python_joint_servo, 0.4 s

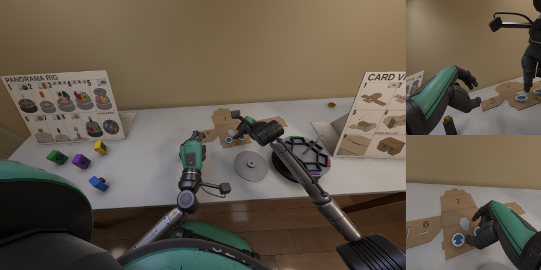R joints 33 20 -43 103 11 -66 66, 543 -1 41, 11 41 -90, 99 -16 5, 23, tips 14 20 124, 15 73 126, 6 43 74, -10 40 66, -22 40 60. L joints -23 13 -30 126 -92 -44 101, 423 122 85, 83 1 -56, -53 -34 -78, 26, tips 15 -26 124, 24 -67 125, 6 -68 125, -10 -40 66, -22 -40 59. Torso joints 241. Base. Camera 133 23 507, 60 20 -78, 27 -96 -4
right.servo_j([0.570, 0.349, -0.751, 1.798, 0.185, -1.155, 1.152])
right.gripper.move(0.023)
right.move_thumb(0.014, 0.020, 0.124)
right.move_index(0.015, 0.073, 0.126)
right.move_middle(0.006, 0.043, 0.074)
right.move_ring(-0.010, 0.040, 0.066)
right.move_little(-0.022, 0.040, 0.060)
left.servo_j([-0.397, 0.224, -0.517, 2.200, -1.609, -0.766, 1.770])
left.gripper.move(0.026)
left.move_thumb(0.015, -0.026, 0.124)
left.move_index(0.024, -0.067, 0.125)
left.move_middle(0.006, -0.068, 0.125)
left.move_ring(-0.010, -0.040, 0.066)
left.move_little(-0.022, -0.040, 0.059)
torso.move(0.241)
base.move(0.000, 0.000, 0.000)

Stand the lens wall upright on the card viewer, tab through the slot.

right.servo_j([0.593, 0.464, -0.711, 1.741, 0.525, -1.005, 0.953])
right.gripper.move(0.022)
right.move_thumb(0.015, 0.020, 0.124)
right.move_middle(0.006, 0.043, 0.075)
right.move_ring(-0.010, 0.040, 0.067)
right.move_little(-0.021, 0.040, 0.060)
left.servo_j([-0.398, 0.225, -0.516, 2.203, -1.608, -0.765, 1.769])
left.move_little(-0.021, -0.040, 0.059)
